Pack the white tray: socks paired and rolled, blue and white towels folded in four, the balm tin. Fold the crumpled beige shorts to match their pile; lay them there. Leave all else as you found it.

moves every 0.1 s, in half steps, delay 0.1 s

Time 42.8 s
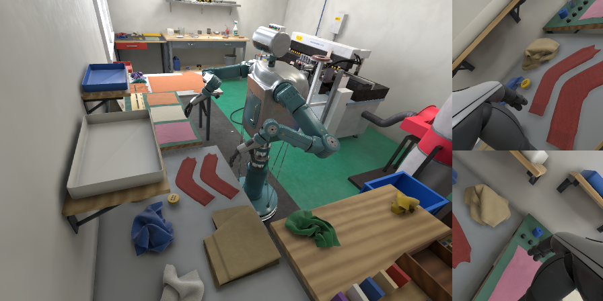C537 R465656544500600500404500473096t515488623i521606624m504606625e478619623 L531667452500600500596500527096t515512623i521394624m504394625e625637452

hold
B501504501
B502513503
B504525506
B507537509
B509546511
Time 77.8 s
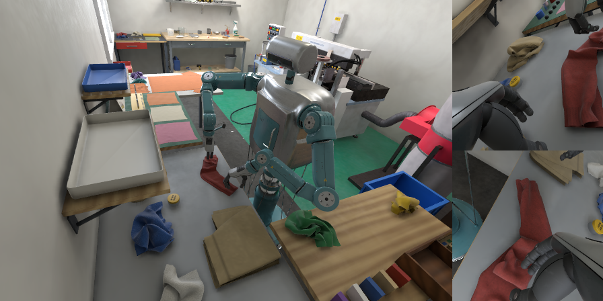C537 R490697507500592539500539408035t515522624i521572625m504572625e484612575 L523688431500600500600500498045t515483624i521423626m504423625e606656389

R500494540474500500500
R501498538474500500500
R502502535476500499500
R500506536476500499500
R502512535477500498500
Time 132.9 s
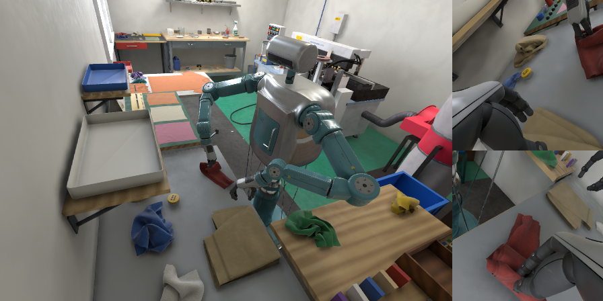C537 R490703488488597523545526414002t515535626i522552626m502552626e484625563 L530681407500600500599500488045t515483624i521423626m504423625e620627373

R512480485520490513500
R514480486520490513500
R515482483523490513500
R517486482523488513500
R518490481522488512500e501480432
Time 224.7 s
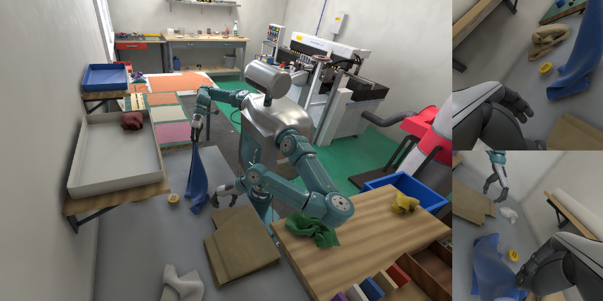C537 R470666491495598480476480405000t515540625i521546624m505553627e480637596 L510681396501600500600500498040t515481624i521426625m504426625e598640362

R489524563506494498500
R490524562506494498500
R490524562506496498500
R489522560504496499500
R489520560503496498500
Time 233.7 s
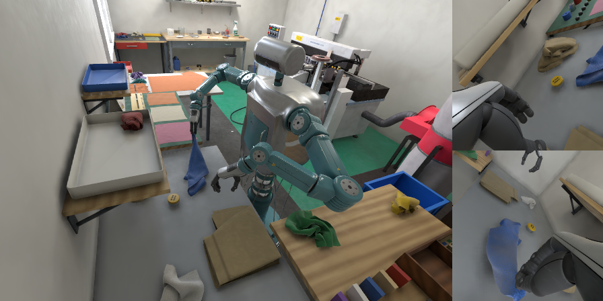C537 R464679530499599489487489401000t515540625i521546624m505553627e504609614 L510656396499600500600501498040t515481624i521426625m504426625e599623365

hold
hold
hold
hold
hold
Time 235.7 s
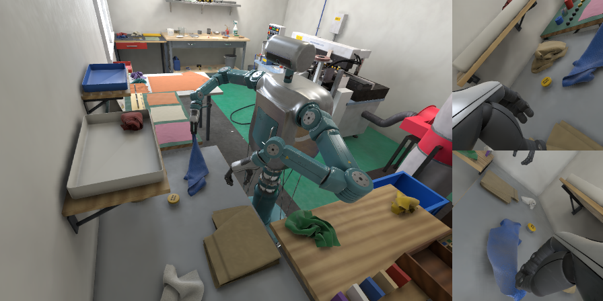C537 R464679531499599489487489401000t515540625i521546624m505553627e507615614 L524656406499600500600501498040t515481624i521426625m504426625e614622375

R481500486 B490498500
R486500490 B492498500
R488500493 B493498500
R492500496 B495499500
hold
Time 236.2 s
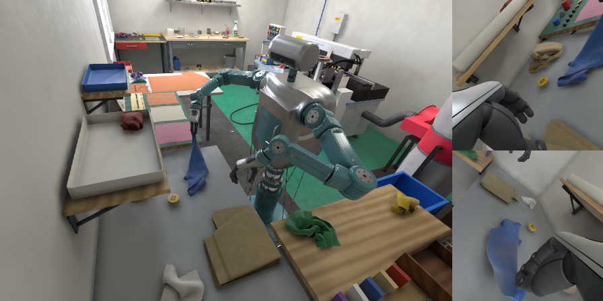C537 R464679531499599489487489401000t515540625i521546624m505553627e508617614 L528656409499600500600501498040t515481624i521426625m504426625e617622378

hold
hold
hold
R500498500
hold
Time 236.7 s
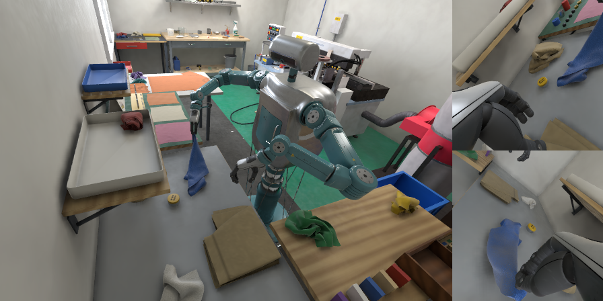C537 R464679531499599489487489401000t515540625i521546624m505553627e508617614 L528656409499600500600501498040t515481624i521426625m504426625e617622378

hold
hold
hold
hold
L483518521500506500500i500501500m500501500
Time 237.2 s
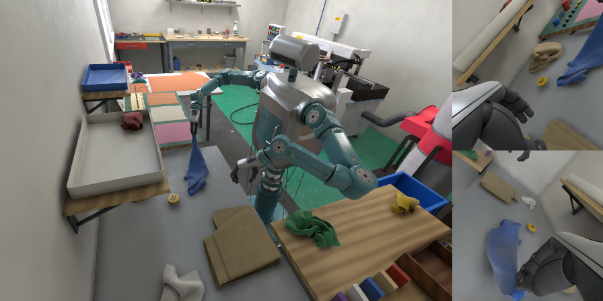C537 R464678530499599489487489401000t515540625i521546624m505553627e508617614 L528656409499600500600501498040t515481624i521426625m504426625e617622378

L467538544500514500500t500496500i500505500m500505500
L459546554500518500500
L459544554500518500500t500496500
L462542554500516500500t500497500i500502500m500501500
L464540555500516500500t501491498i500507498m500503499
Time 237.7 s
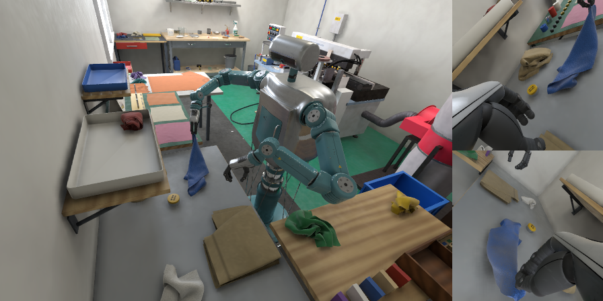C537 R464678530499599489487489401000t515540625i521546624m505553627e508617614 L519666421500600500599500485031t515477624i521430625m504430625e603638383

L464540555500516500500t500501500i500501500m500501500
L466540554500516500500t499502501i500498501
L469540554500516500500i500496501m500499501
L470540556500516500500
L470538556500514500500
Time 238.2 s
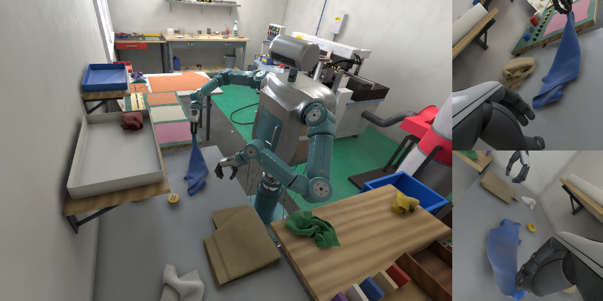C537 R464678530499599489487489401000t515540625i521546624m505553627e508617614 L510676435500600500595500470030t515476625i521431626m504431625e591648391

L472536555500512500500
L473536554501510502500
L474536555501510502500
L474536555500510500500
L473534556500508500500
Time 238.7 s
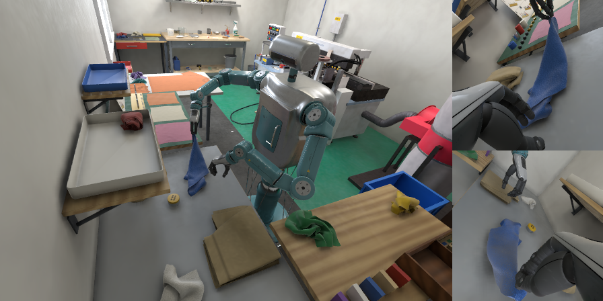C537 R464678530499599489487489401000t515540625i521546624m505553627e508617614 L503686450501600500592500460031t515476625i521430625m504431626e581655401

L475534557501508502500
L477534556501510502500
L479532555500510500500
L479528552498508501500
L487518535
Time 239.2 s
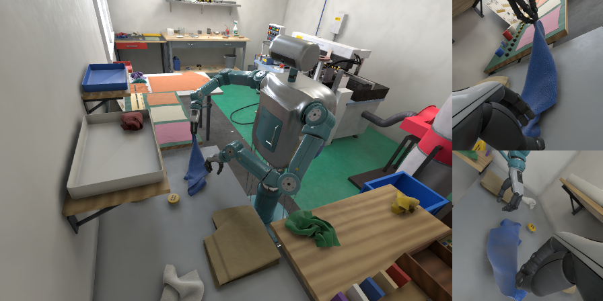C537 R464678530499599489487489401000t515540625i521546624m505553627e508617614 L496695465501600500588499453031t515476625i521430625m504431626e574659412

L496506512501502502500
hold
hold
hold
hold
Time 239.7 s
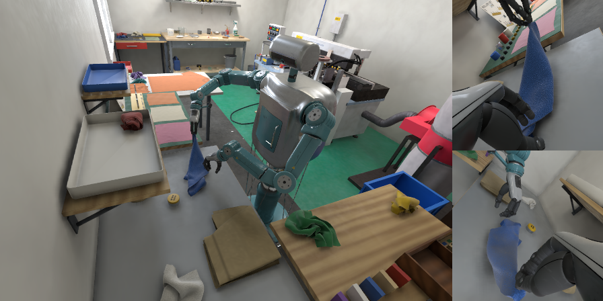C537 R464678530499599489487489401000t515540625i521546624m505553627e508617614 L495697468500600500587500451031t515476625i521430625m504431626e573660413

hold
hold
hold
hold
hold
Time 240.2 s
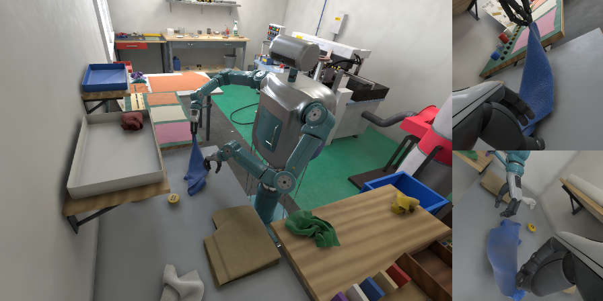C537 R464678530499599489487489401000t515540625i521546624m505553627e508617614 L495697468500600500587500451031t515476625i521430625m504431626e573660413

hold
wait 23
L491504515500492500500
L479510530500482500500
L477512537501478502500
L477512534499478503500
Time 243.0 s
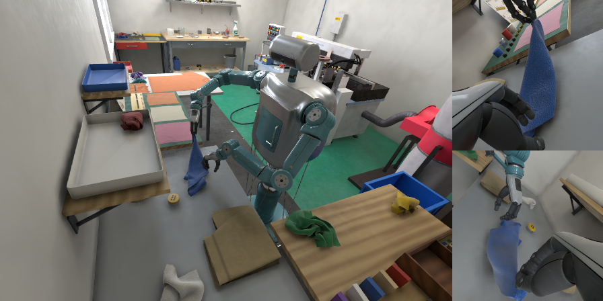C537 R464678531499599489487489401000t515540625i521546624m505553627e508617614 L492698473500600501592501460031t515476625i521430625m504431626e571662419

L479512530499478503500
L482514527501478502500
L485514524501478502500
L487514520499478503500
L492516513499480503500
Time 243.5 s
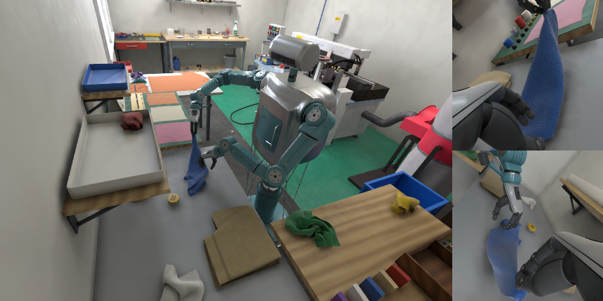C537 R464678530499599489487489401000t515540625i521546624m505553627e508617614 L487702479498600501598502480031t515476625i521430625m504431626e569665430

L496516508499480503500
L498516504
L499518503501496502500
L500518500
L500520500500500500500
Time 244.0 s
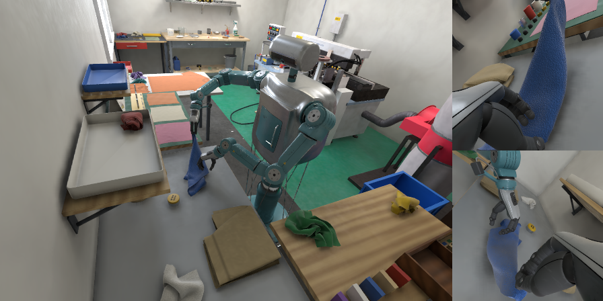C537 R464678530499599489487489401000t515540625i521546624m505553627e508617614 L486707481497600501599504489031t515476625i521430625m504431626e570667433

L500520500
L500520500
L500522500
L500522500
hold
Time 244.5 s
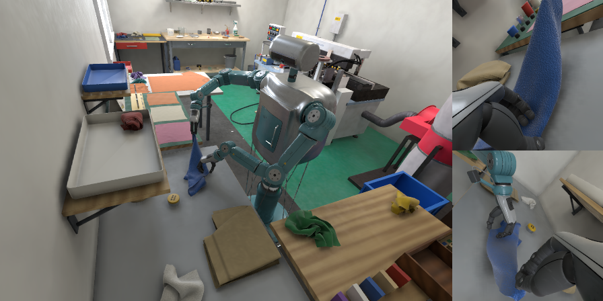C537 R464678530499599489487489401000t515540625i521546624m505553627e508617614 L486712481496600501599504489030t515476625i521431625m504431625e571668434

Lm500499500
L502508499
hold
Lm500498501
hold
Lt500494500i500505500m500503501
Lm500504501
Lt500494500i500505500
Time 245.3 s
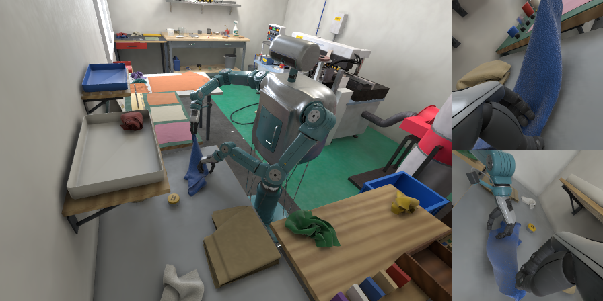C537 R464678530499599489487489401000t515540625i521546624m505553627e508617614 L486712481496600501599505489024t515472625i521433626m504433625e571668434

Lt500495500i500506500m500505500
Lt500495500m500505500
Lt500495500i500506500m500505500
Lt500495500i500507500m500505500
Lt500494500i500507500m500505500
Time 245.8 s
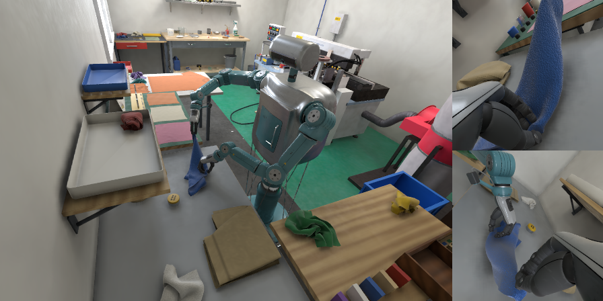C537 R464678530499599489487489401000t515540625i521546624m505553627e508617614 L486712481495600501599505489011t515465625i521439626m504440625e571668434

Lt500494500i500508499m500505500
Lt500494499i500508499m500505500
L503508498t500492499i500503499m500505500
Lt500495499m500505500
Lm500506500
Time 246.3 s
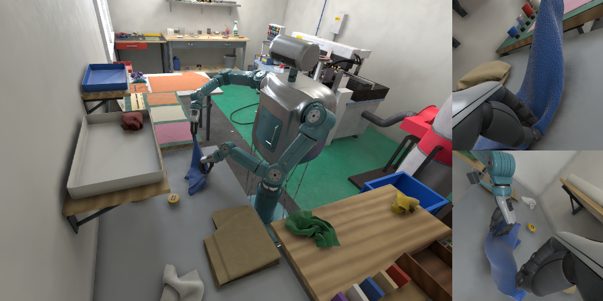C537 R464678530499599489487489401000t515540625i521546624m505553627e508617614 L486712481496600501599504489004t514463626i522443626m504445627e571668434

Lt502485494i499512496m500505497
Lt503472489i498519493m501508495
Lt505463482i497525489m501511493
hold
hold
hold
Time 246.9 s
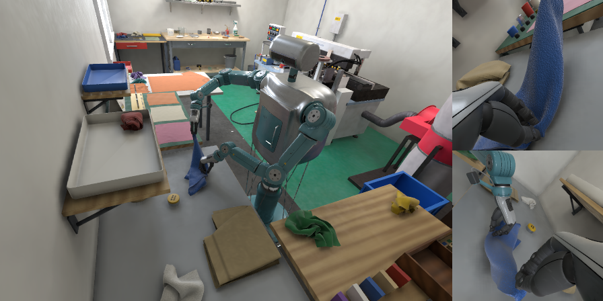C537 R464678530499599489487489401000t515540625i521546624m505553627e508617614 L486712481496600501599504489001t514462625i522447626m505445625e571668434

hold
hold
hold
hold
hold
hold
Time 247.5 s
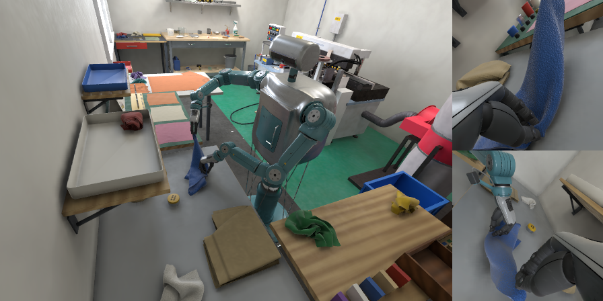C537 R464678530499599489487489401000t515540625i521546624m505553627e508617614 L486712481496600501599504489001t515462625i522447626m505445625e571668434

hold
hold
hold
hold
hold
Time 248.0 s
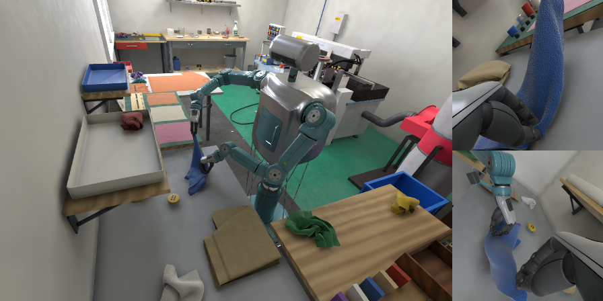C537 R464678530499599489487489401000t515540625i521546624m505553627e508617614 L486712481496600501599504489001t515462625i522447626m505445625e571668434

hold
hold
hold
hold
hold
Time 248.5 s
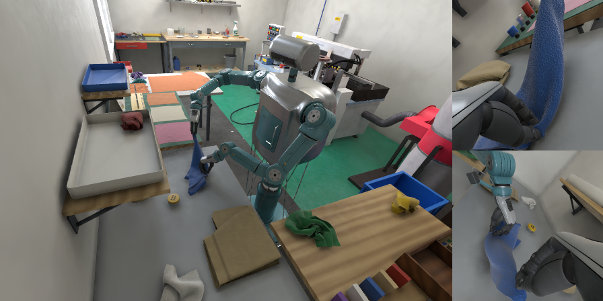C537 R464678530499599489487489401000t515540625i521546624m505553627e508617614 L486712481496600501599504489001t515462625i522447626m505445625e571668434

hold
hold
hold
hold
hold
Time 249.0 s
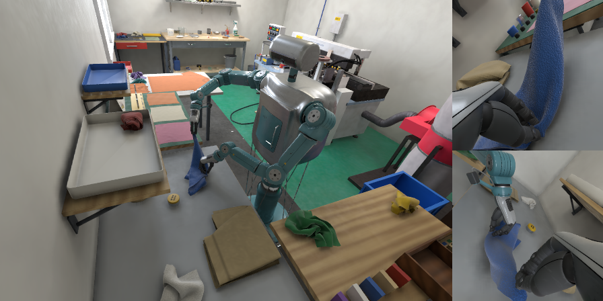C537 R464678530499599489487489401000t515540625i521546624m505553627e508617614 L486712481496600501599504489001t515462625i522447626m505445625e571668434

hold
hold
hold
hold
hold
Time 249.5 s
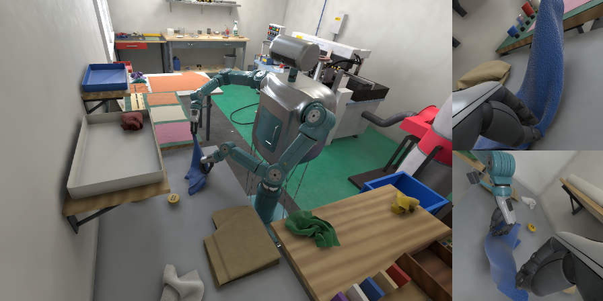C537 R464678530499599489487489401000t515540625i521546624m505553627e508617614 L486712481496600501599504489001t515462625i522447626m505445625e571668434

hold
hold
hold
hold
hold
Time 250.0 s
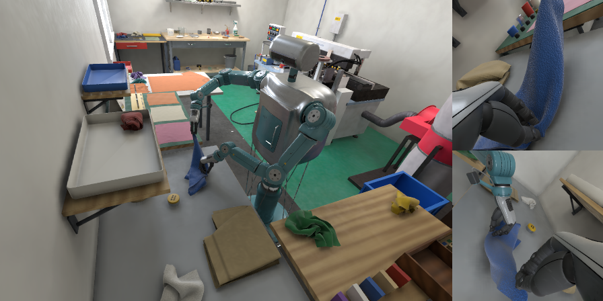C537 R464678530499599489487489401000t515540625i521546624m505553627e508617614 L486712481496600501599504489001t515462625i522447626m505445625e571668434

hold
hold
hold
hold
hold
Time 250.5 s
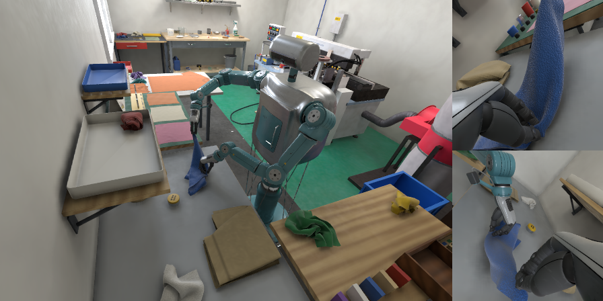C537 R464678530499599489487489401000t515540625i521546624m505553627e508617614 L486712481496600501599504489001t515462625i522447626m505445625e571668434

hold
hold
hold
hold
hold
hold
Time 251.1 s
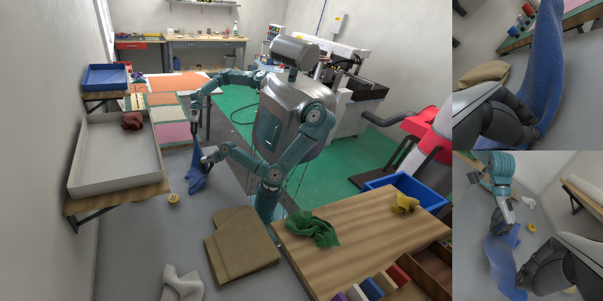C537 R464678530499599489487489401000t515540625i521546624m505553627e508617614 L486712481496600501599504489001t515462625i522447626m505445625e571668434

hold
hold
hold
hold
hold
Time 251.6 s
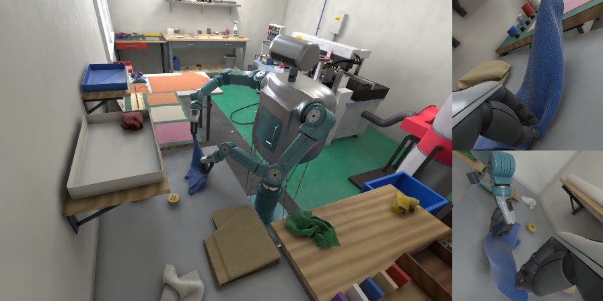C537 R464678530499599489487489401000t515540625i521546624m505553627e508617614 L486712481496600501599504489001t515462625i522447626m505445625e571668434

hold
hold
hold
hold
hold
